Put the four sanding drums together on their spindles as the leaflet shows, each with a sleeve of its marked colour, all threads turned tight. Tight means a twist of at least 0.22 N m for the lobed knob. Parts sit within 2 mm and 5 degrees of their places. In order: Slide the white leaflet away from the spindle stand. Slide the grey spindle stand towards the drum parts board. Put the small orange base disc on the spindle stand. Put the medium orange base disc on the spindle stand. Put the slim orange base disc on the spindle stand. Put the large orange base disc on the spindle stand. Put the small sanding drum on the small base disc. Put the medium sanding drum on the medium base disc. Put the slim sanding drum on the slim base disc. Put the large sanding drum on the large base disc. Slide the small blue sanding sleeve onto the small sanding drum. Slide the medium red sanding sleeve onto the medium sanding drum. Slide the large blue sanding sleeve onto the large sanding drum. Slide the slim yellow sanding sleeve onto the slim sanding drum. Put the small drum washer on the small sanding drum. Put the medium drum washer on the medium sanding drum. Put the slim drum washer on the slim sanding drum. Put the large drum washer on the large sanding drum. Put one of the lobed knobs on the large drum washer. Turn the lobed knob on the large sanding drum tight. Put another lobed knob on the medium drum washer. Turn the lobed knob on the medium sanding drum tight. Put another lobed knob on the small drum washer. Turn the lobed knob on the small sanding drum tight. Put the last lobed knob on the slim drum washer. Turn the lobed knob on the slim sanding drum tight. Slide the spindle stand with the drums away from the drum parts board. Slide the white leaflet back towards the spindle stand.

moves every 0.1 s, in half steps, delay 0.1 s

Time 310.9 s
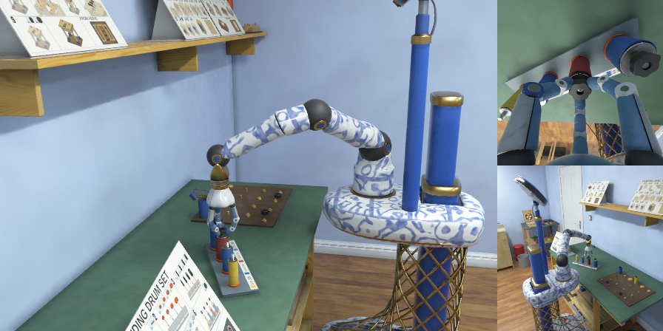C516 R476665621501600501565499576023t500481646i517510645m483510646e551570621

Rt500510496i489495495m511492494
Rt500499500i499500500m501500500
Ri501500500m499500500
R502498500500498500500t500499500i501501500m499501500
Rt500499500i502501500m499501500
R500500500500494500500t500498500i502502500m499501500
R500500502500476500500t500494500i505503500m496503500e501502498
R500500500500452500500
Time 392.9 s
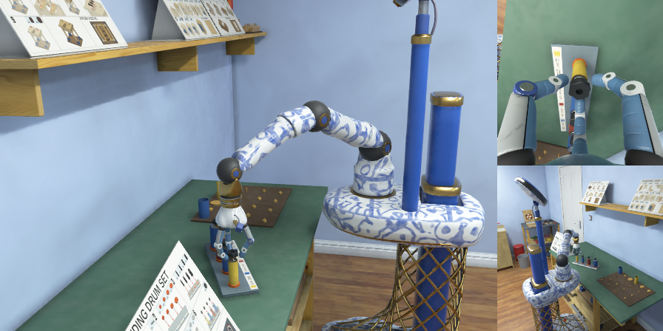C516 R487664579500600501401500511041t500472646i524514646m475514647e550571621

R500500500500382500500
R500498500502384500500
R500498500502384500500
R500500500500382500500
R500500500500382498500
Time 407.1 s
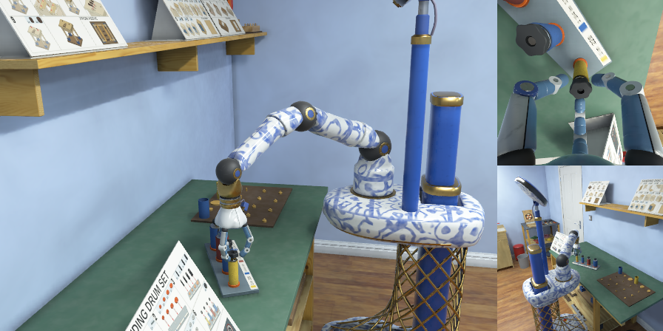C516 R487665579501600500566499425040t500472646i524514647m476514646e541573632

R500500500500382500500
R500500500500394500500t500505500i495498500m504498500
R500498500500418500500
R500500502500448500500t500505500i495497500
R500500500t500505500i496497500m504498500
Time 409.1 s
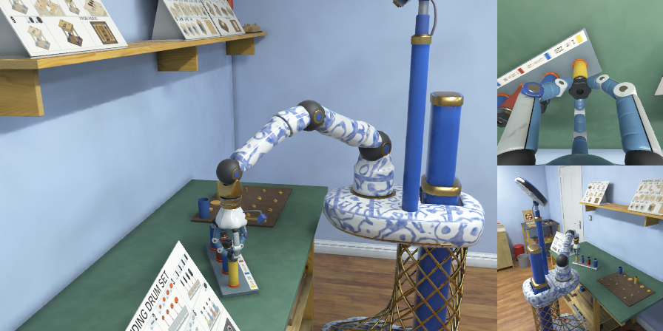C516 R487665579501600500426501433023t500480646i517509646m482509645e547571626

R500498500500618502500
R500498500500618502500t500517492m519489489
R500498500500618500500
R498498500500618500500
R498498500500618500500
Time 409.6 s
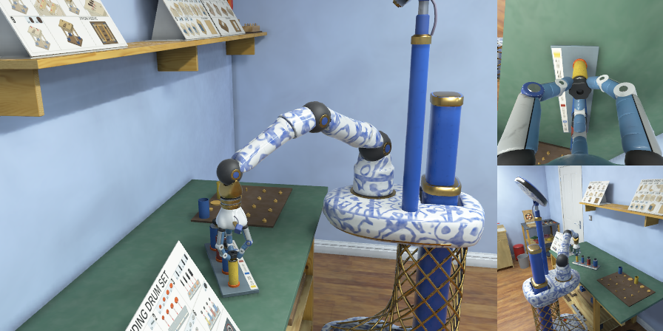C516 R487665579500600501403500525024t500480646i517509646m482509645e550571620

R500498500500618500500i480489488m519490489
R500498500500618500500
R500498500500618500500
R500498500500618500500
R500498502500606500500
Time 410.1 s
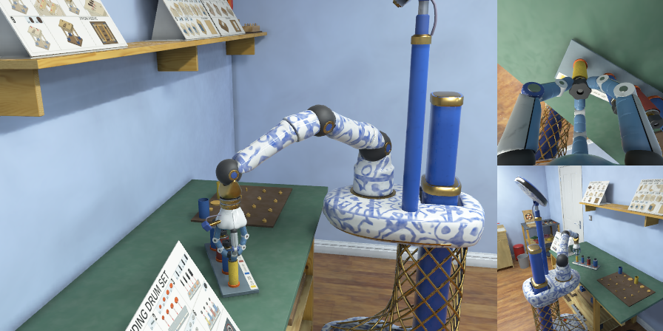C516 R487665579501600501488499599024t500481646i517510646m482510646e553573616

R500498500502582500500
R500498500502552500500
R500498500500524502500
Rt500513494i483490491m516491492
R500498502500500500500t500510495i486492493m513493494
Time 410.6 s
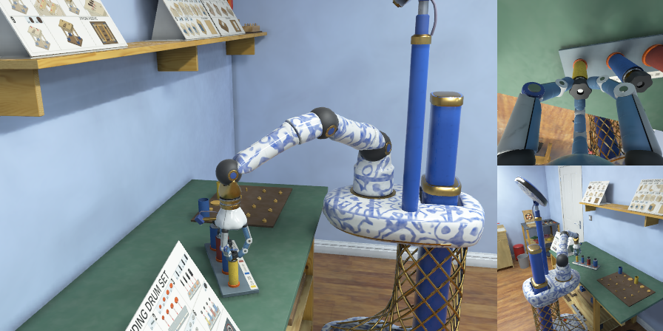C516 R487665579501600501540499591024t500481646i517510646m482510646e555575613

hold
Rt500505498i493496497m507496497
R500498500t500501500i499500500m501500500
R500498500500498500500t500499500i501501500m500501500
Rm499501500
Rt500498499i501501499m499501499
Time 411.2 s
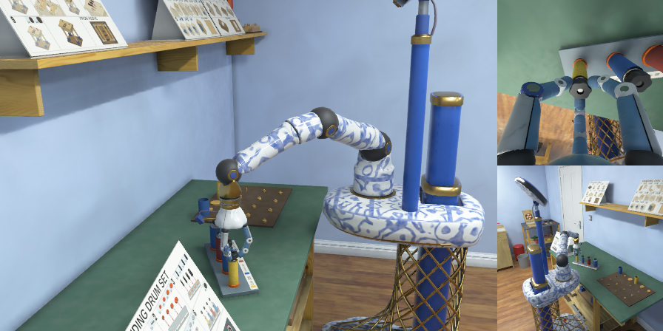C516 R487665579501600501539499592028t500479646i519511647m480511646e555575613

Rt500498499i502501499m498501499
R500500500500486500500t500494500i506503500m495503500
R500500500500464500500
R500498500500436500500t500496501m497502501
R502498500500406500500
R502500500500388500500
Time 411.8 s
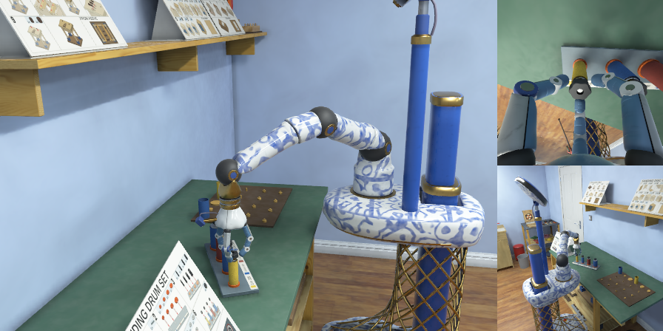C516 R487665579501600501522498597039t500473646i524514646m476514646e554574614

R500500502500384500500
R500500500500384500500
R500498500500382500500
R500498500500382498500
R500500502500382498500
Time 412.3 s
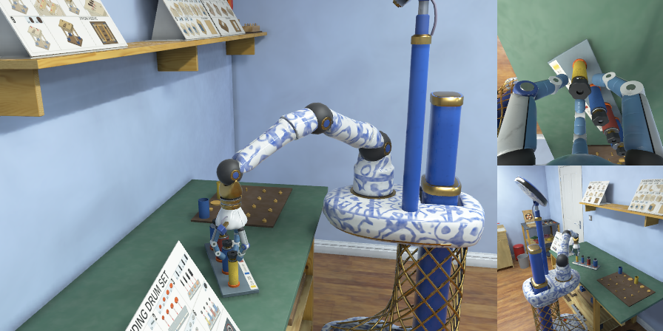C516 R487665579500600501421499561041t500472647i525514647m475514647e551572619

R500500502500382500500
R500500500500382500500
R500500500500382500500
R500500500500382500500
R500498500500382500500e489500513
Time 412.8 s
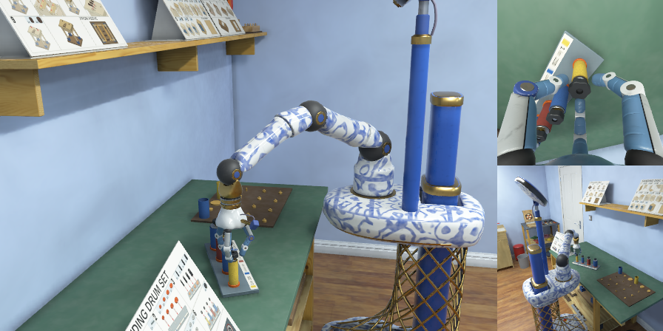C516 R487665579500600501409500458041t500472647i525514647m475514647e547571624

R500498500500382500500
R500500500500382500500
R500500502500384500500
R500500500500384500500
R502500500500382500500
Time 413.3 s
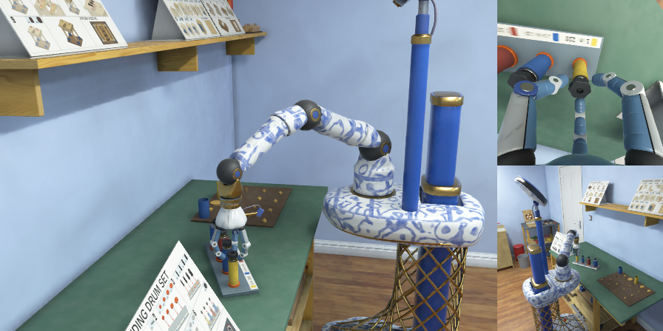C516 R487665579500600500485500401041t500472647i525514647m475514647e544571629

R500500502502382500500
R500498502500382500500
R500498500500382500500
R500500500500382500500
R500500500500396500500t500505500i495497500m505497500
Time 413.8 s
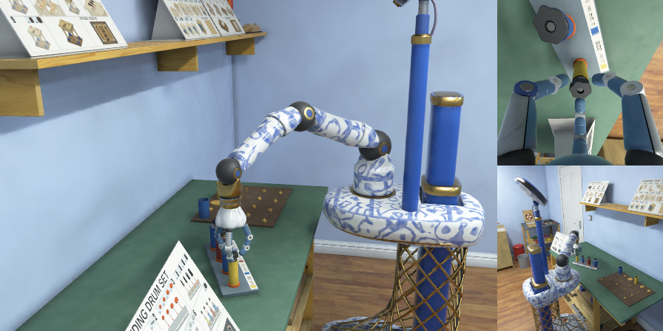C516 R487665579501600500586499450041t500472647i525514647m475514647e540574634

R498500500500418500500t500511500i490495500m510495500
R500500500500448500500t500504499i495497499m505497499
R500500500500478500500t500512495i484491493m515491493
R500500500500508500500t500520490i475485484m525486484
R500498500500534500500t500525486i469482478m531483478
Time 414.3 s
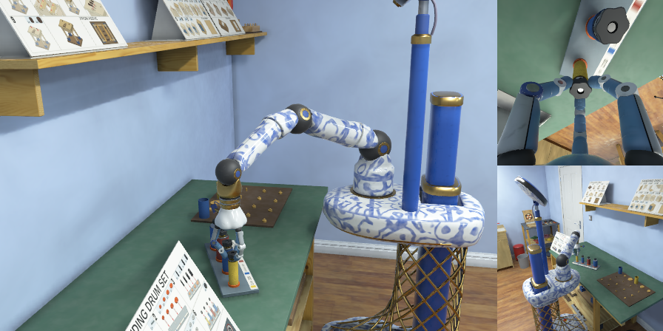C516 R487665579502600501599498511026t500480646i518511646m482510646e538576636

R500498500500564500500t500523487m530483479
R500498500500592500500
R502498500500608500500
R502498500500612502500
R500498500500614500500
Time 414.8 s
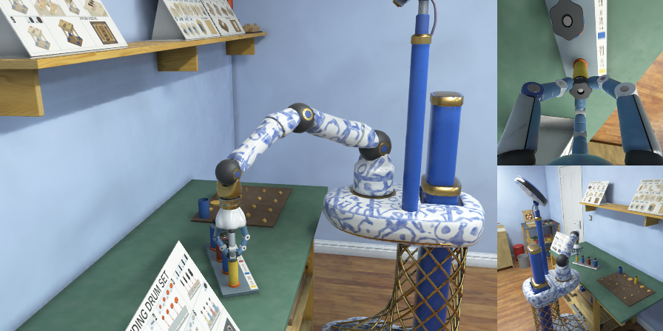C516 R487665579502600500586499449023t500481645i517510646m483510645e540574634

R500498500500614500500
R500498500500614500500
R502498500500612500500
R501498498500612500500
R500498498500614500500
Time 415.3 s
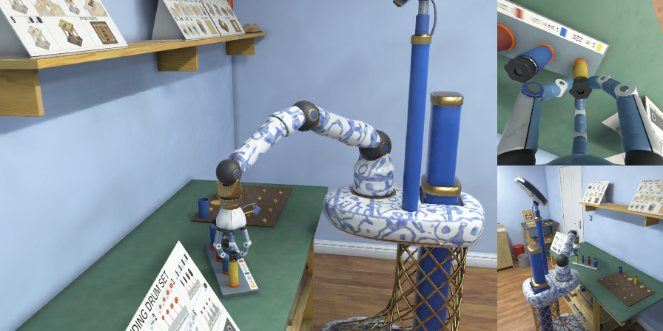C516 R487666579501600500509500400023t500481645i517510646m483510645e543572629

R500498498500614500500
R500498498500612502500
R500498498500612502500
R500498498500614500500
R500498500500614500500
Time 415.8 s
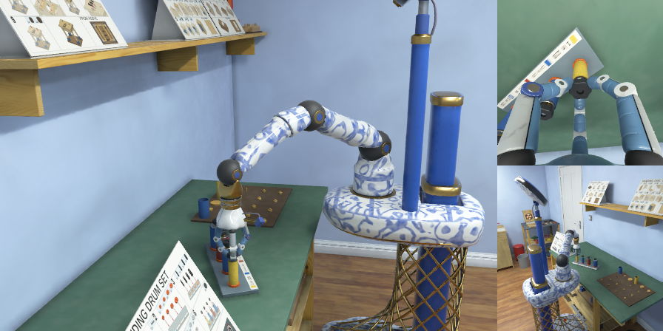C516 R487666579500600501413501450023t500481645i517510646m483509645e547571624

R500498500500614500500
R500498498500612500500
R500498500500612500500
R500498500500602502500
R500498500500580502500
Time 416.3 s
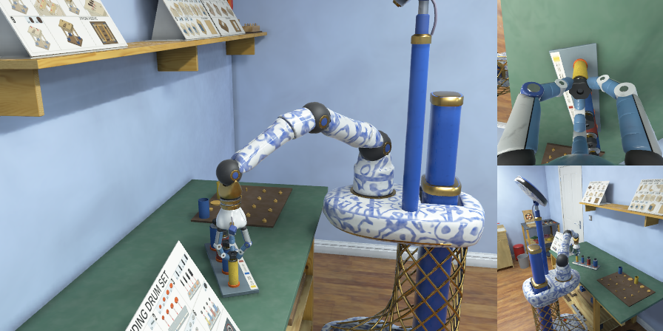C516 R487666579501600501414501550023t500481645i517510646m483509645e550572620

R500498500500550500500
R500498500500522500500
hold
hold
R500498500500514500500
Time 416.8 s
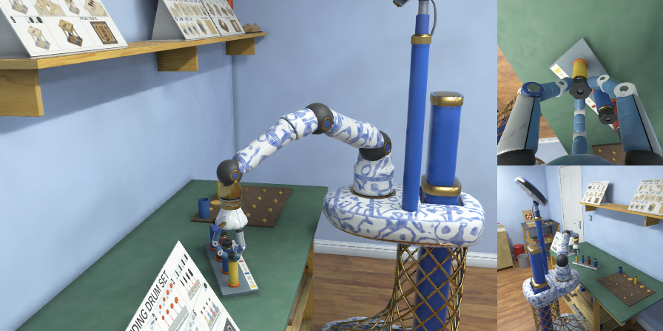C516 R487666579501600501441499581023t500481645i517510646m483509645e552572618

R500498500500530500500
R500498500500538500500e507506488
R498498500500538500500
R500498500500538500500
R500498500500538500500
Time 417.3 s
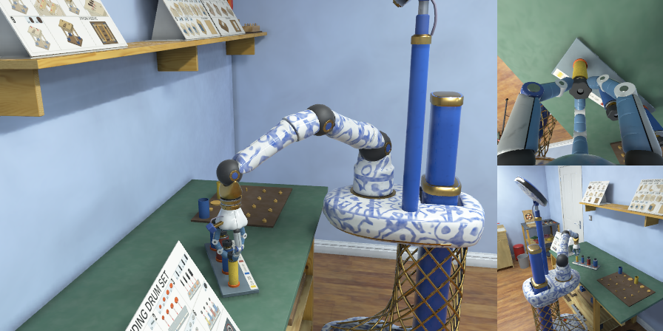C516 R487666579501600501462499593023t500481645i517510646m483510645e553573616

R500498500500538500500
R500498500500538500500
R500498500500538500500
R498498500500538500500
R498498500500538500500
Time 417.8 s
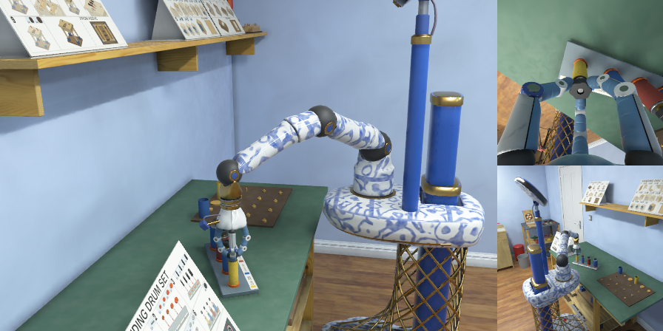C516 R487666579501600501493499600023t500481645i518509646m484510645e554574615

R498498500500538500500
R498498500500538500500
R498498500500538500500
R498498500500540500500i468486478m526480480
R498498500500538500500
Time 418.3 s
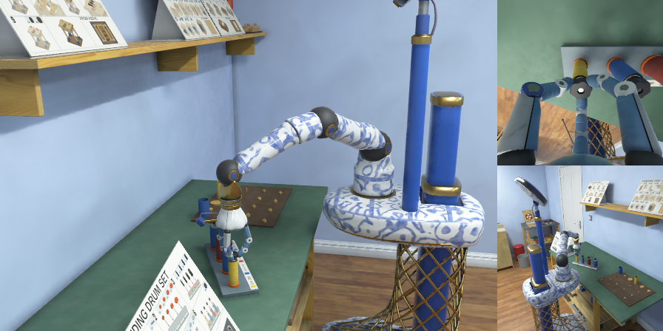C516 R487666579501600501527499596023t500481645i519508646m485512645e555575613

R497498503500528500500i466488478m524479481
R497498503500518500500
R497498503500514500500
R497498503500514500500i465489478m523477481
R497498503500516500500
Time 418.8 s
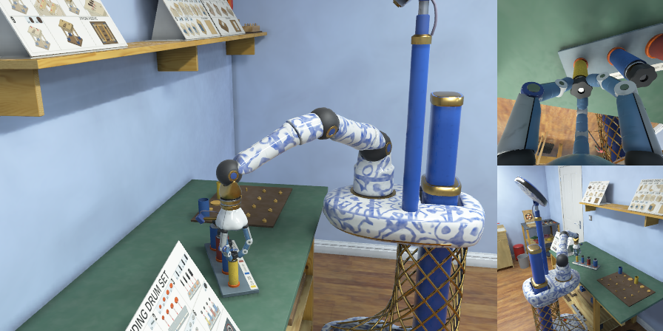C516 R487666579501600501550499586023t500481645i520507646m486513645e555575613

R499498502500516500500i464490478
R500500500500496500500i464490477m523476480
hold
hold
hold
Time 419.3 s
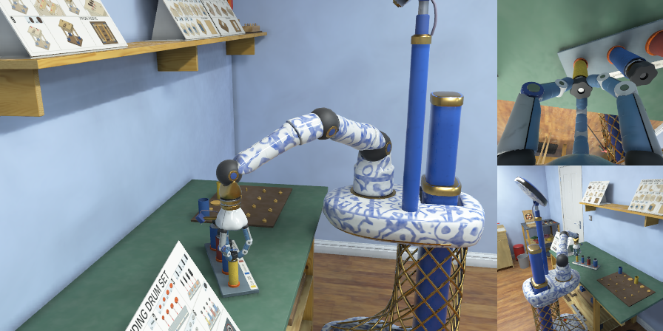C516 R487666579501600501553499585023t500481645i520508646m485511645e555575612

Rt501523488i464490477m523476480
Rt501515493i476490487m517486489
Rt500504499i493498498m504496498
Rt500499500i500501500m499500500
R500500500500500500500t500499500i500501500m499500500
Rt500498500i501501500m498500500
Rt500498500
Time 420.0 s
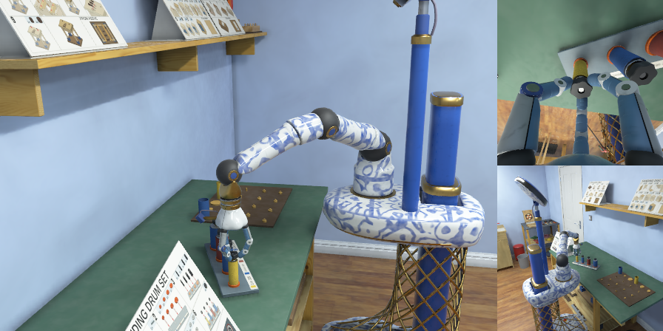C516 R487665579501600501553499585028t500479646i522509646m484513646e556575612

R500496500t500494500i504504500m493502500
R500482500t500494500i504505500m492502500
R500466502500502500500i503505500
R501454506t500498501i501503500m497500501
R503454514496504501500t500495501i503503500m496501501
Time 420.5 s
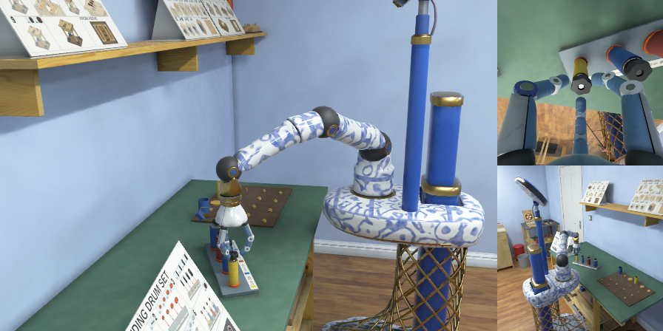C516 R487662579501600501553499585040t500472646i526513646m476515646e556573613

R510462533491510504500t500490500i507505500m492504500
R515476554484518512500t500487500i510506500m489506500
R523492577474532521500
R529510592466546529500
R531526595465550535500
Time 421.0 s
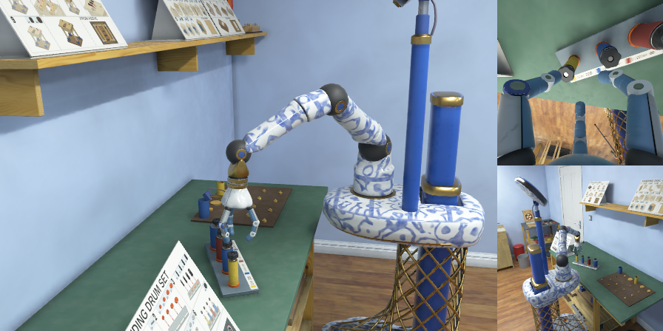C516 R490654589491599489564514575064t500459647i534520647m466520647e564555620

R530536587470548536500
R519530563482536527500
R512524542494522518500
R510524524498514511500
R507518521498512509500e444510598
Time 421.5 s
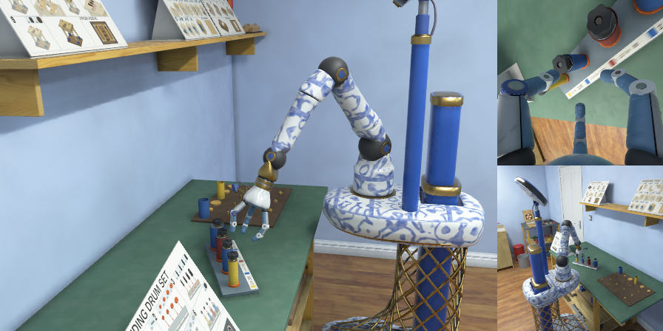C516 R495661607459588476577547542068t500458647i536521647m464521647e566540643

R505512519496510509500
R504510517495510512500
R505510511493510512500
R505514513493512512500
R506518517493512512500
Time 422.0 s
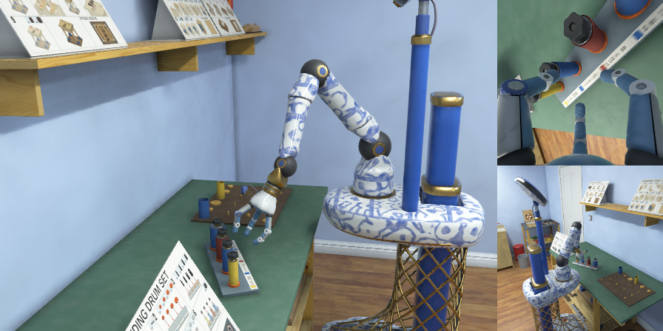C516 R497665612448583478576556533068t500458647i536521647m464521647e554544662

R508536523492516516500
R509554527493520520500
R507552521494516516500
R506540509
R503522503499502502500
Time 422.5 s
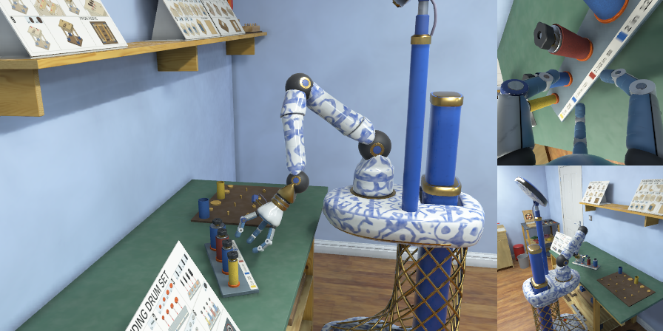C516 R498674618435573482571568518068t500458647i536521647m464521647e542556668

hold
R500502500
hold
hold
R498510500
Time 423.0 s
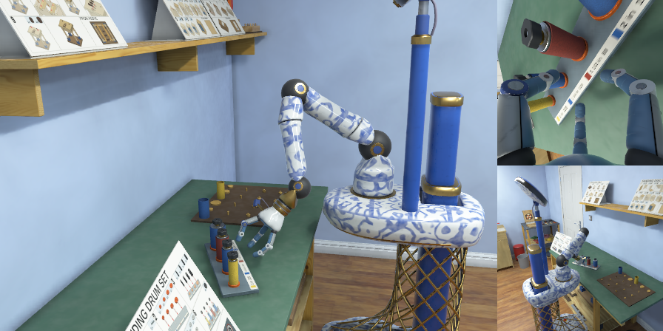C516 R498677618434573482571569517068t500458647i536521647m464521647e540560669

R496522501
R494532499502502501500
R491538498
R493536498
R496528499
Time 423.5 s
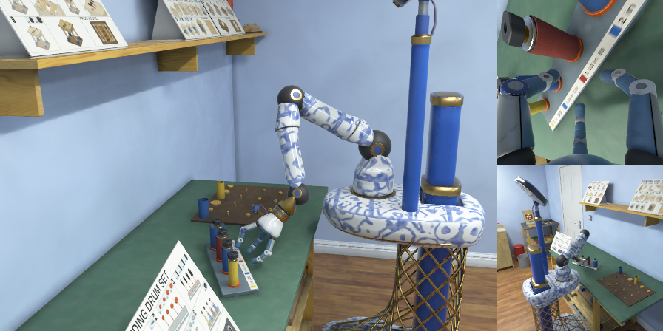C516 R497684618433572484570569517068t500458647i536521647m464521647e536566667

R494516499
R487506497
R485500496
R486500493
R486500491
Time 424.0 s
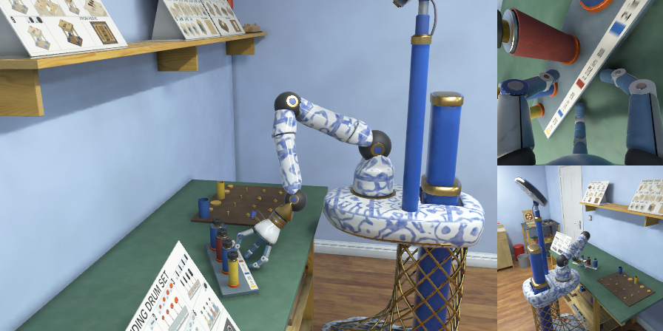C516 R494688617433572483570569517067t500458647i536520646m464521646e533570667

R479500489
R470502485499500502500m497498501
R458504479499500504500m497497501
R446506474i496494501m496496502
R435508469498500507500i493491502m494492503
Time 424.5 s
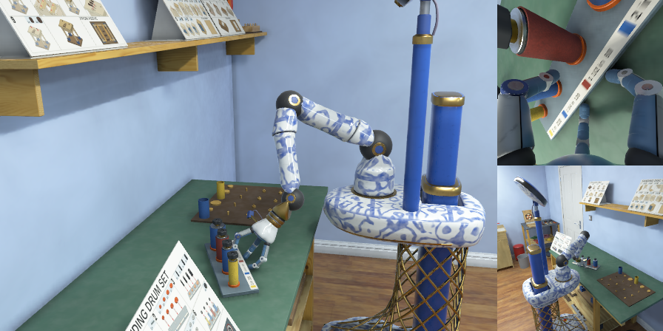C516 R493687616434574484571568518074t500458647i541528645m469529645e534569665

R426512465495500512500i490488502m492488503
R419514462i487484502m490484504
R416516461493500514500i484480502m489481504
R416516461i482477502m490480504
R421516462492498516500i482475502m492480503
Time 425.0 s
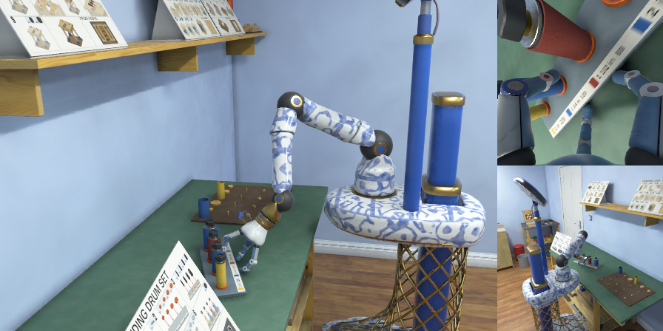C516 R485686610435575486572567518081t500458647i544536644m468534645e534570660

R422516466i482473501m495481501
R422514466493498514500i483473500m498481499
R422512467493498514500i486473500m501482498
R425508469493498514500i491474500m503486498
R425506471493500514500i498473501m503486498
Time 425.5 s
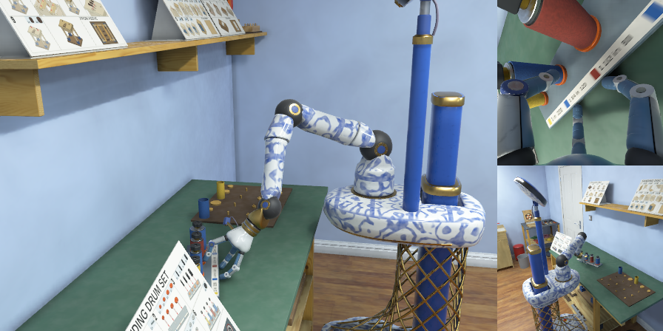C516 R472687602432572487570569516069t500458647i526529645m456518648e532576654

R425504471i504474501m506492498
R424504473495500514500i511474502m507494498
R424502477497502513500i517474503m507499499
R427504479i522473504m504502500
R431504480499502513500i527471505m502503501
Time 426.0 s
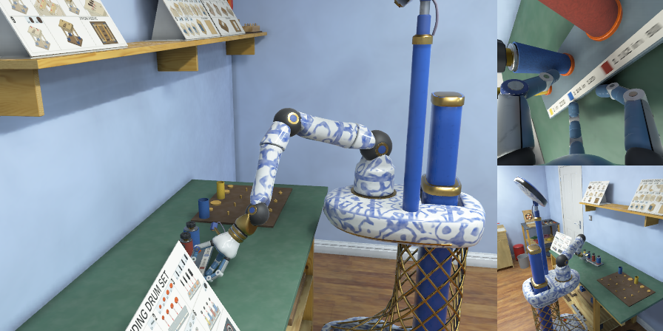C516 R460688594430570486568572513059t500458647i513529642m462509645e531582649

R437506485i532470505m500507501
R444506489498500511500i537469505m500508501
R449506494498500511500i540468504m499508500
R454508497498500511500i542468504m499505500
Ri543469504
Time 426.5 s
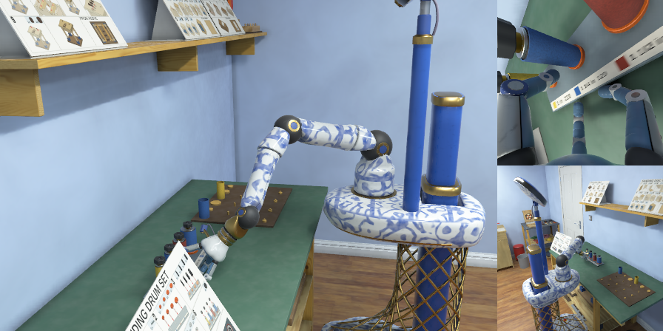C516 R452687589428568487567573511063t500458647i515533642m464518646e531587645

R470510505i544470503
R482508509i546471503
R493498512i547473503
R502484516i548475502
R504472517502500508500i547478500
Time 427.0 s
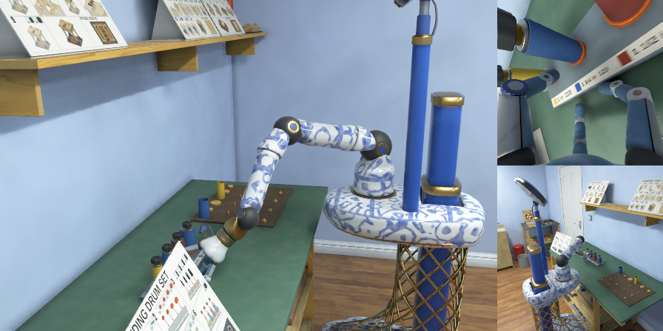C516 R452687588427567487567574511064t500458647i521530644m464520646e531587645

R501466514i541477497
R495474512i531477496
Ri502491498
Ri477507502
Ri474509501
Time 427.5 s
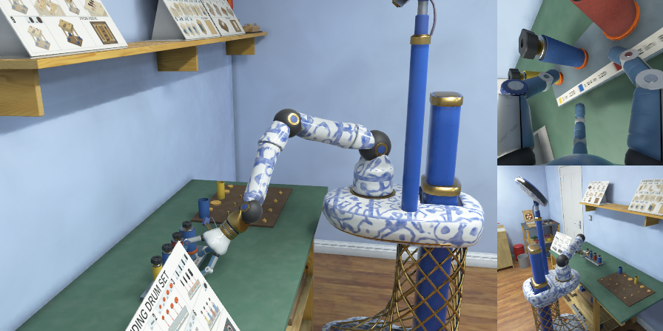C516 R454681591425565488565576511084t500458647i564510645m464520646e532581647

Ri481508500
Ri490504499
Ri496502500
R501500498
hold
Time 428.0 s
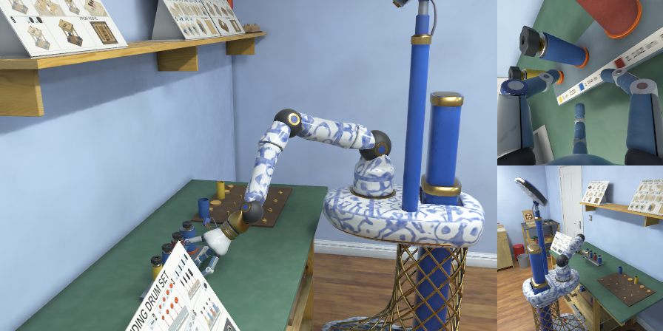C516 R454681591425565487564576511068t500458647i537520646m464520646e532581647

hold
hold
R503498503506496501500t500505500i496498500m504498500
R505498505513488503500t500511500i491495500m509495500e508486490
R512496514528478504500t500512500i490494500m510495500
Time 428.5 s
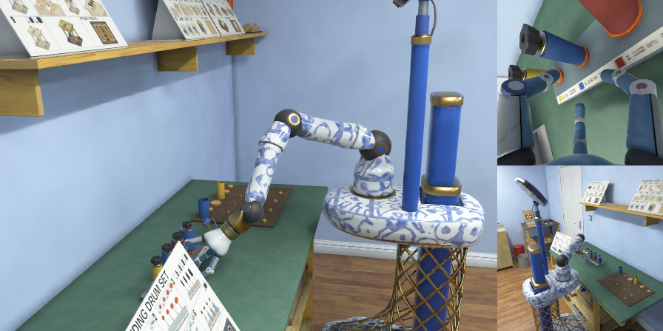C516 R454681591425565488564576513067t500459647i536521647m464520646e532581647

R519496526540470505500t500512500i489494500m510494500
R522492546551462506500t500511500i489494500m510494500
R522492567560454508500t500507498i492495497m508496497
R521492579563452507500t500501500i499499500m501500500
R518492584563452507500t500501500i499500500m501500500
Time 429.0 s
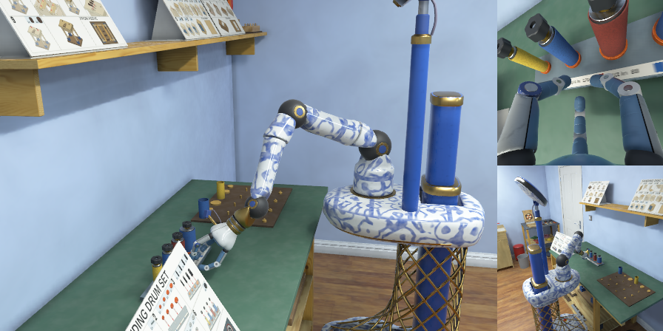C516 R459679600425566490548565559031t500477646i521512646m479512646e536572645

R513494579563452507500t500510497i488494496m511494496
R507494572563452507500t500501501i499500501m500500501
R503496553557458507500t500502499i497498499m503498499
R498498535548466505500t500496502i505502503m496502503
R498500517534476504500i503501501
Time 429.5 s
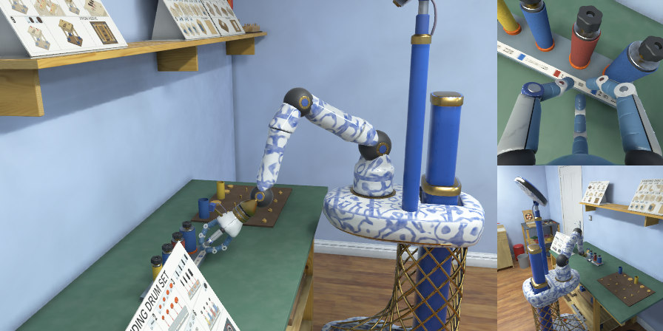C516 R462678620425565493509520597023t500480646i516510645m483510645e540564646

R497498505521486503500
Rt500499500
R500500500502498500500
hold
hold
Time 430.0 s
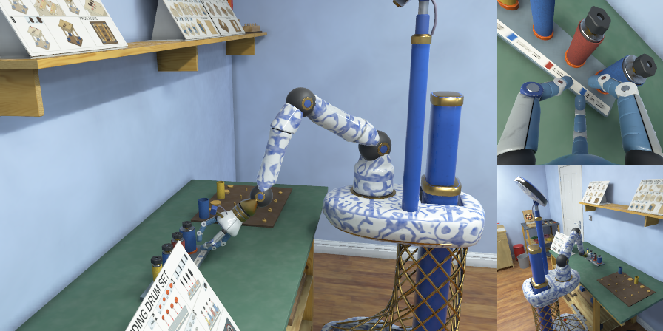C516 R461678622424565495496503600028t500479647i519511646m481511647e542564643

hold
hold
R499500502
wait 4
R500498502
B500501500
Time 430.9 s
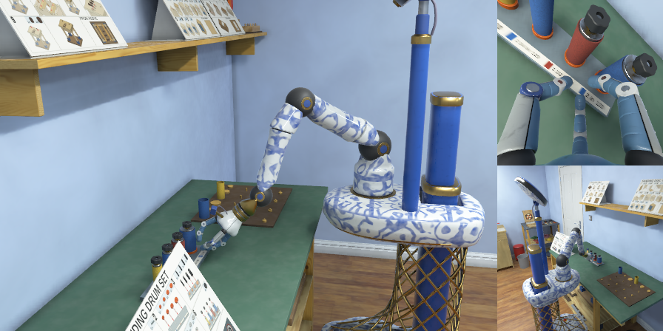C516 R461678622424565495496503600028t500478646i519511646m481511647e542564643

R501500504 B500502500
R501500506 B500503500
R501500506 B500503500
R501498506 B500503500
R502500508 B500504500
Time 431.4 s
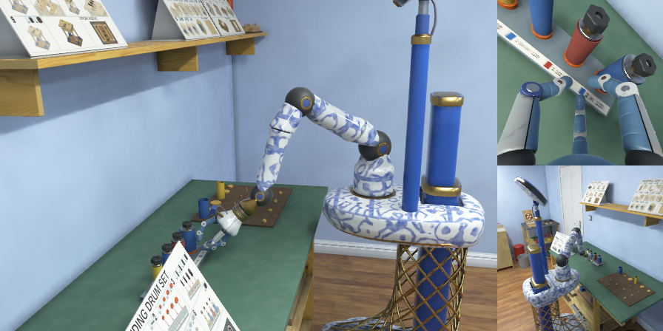C516 R461678622424565495496503600028t500478646i519511646m481511647e541563643

R502500510 B500505500
R502500510 B500506500
R503500512 B500506500
R503500514 B500506500
R504500516 B500507500
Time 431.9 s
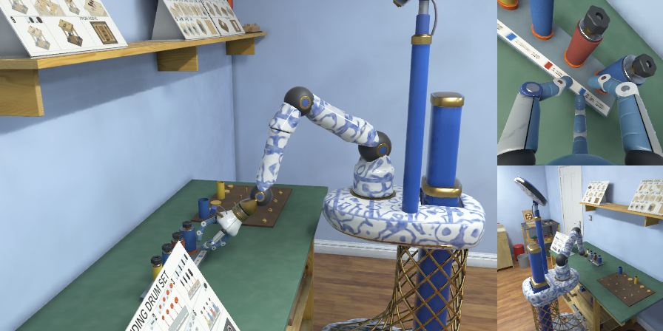C516 R461678622424565495496503600028t500478646i519511646m481511647e540563642

R504498516 B500508500
R504500516 B500508500
R504500517 B500509500
R503500520 B500509500
R504500517 B500510500
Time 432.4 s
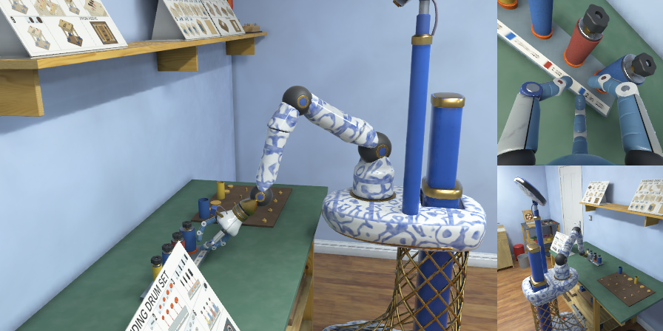C516 R461678622424565495496503600028t500478646i519511646m481511647e539562641

R505500521 B499510500
R505500521 B499511500
R505498521 B500511500
R503498522 B500512500
R506500523 B500512500
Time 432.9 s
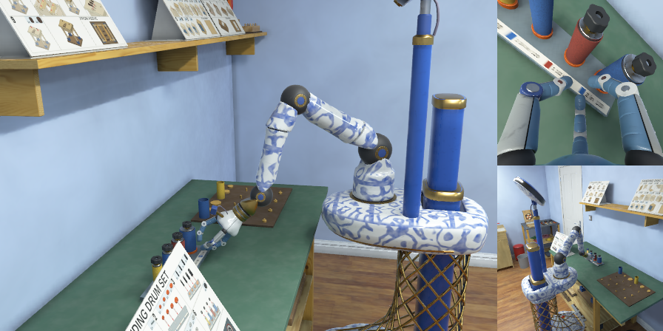C516 R461678622424565495496503600028t500478646i519511646m481511647e537561640

R508500525 B500513500
R506500525 B500513500
R504500526 B500514500
R507500527e500496510 B500514500
R507500529e502496510 B500514500
